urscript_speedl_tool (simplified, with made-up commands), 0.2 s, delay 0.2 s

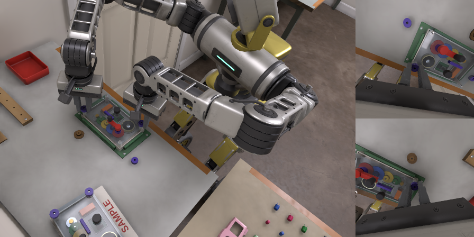R -158 681 528, 0 100 0, -100 0 -2, 17. L 17 681 497, 0 100 0, -88 0 47, 17. Base. Camera 737, 15 78 60, 98 -18 0

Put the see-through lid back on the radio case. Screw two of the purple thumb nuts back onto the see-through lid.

right: speedl(in_tool([0.000, 0.000, 0.000, 0.01, -0.01, 2.25]), a=5)
right: rq_move(255)
left: speedl(in_tool([-0.001, -0.002, 0.000, 0.00, -0.01, 2.23]), a=5)
left: rq_move(254)
set_base([0.000, 0.000, 0.00])
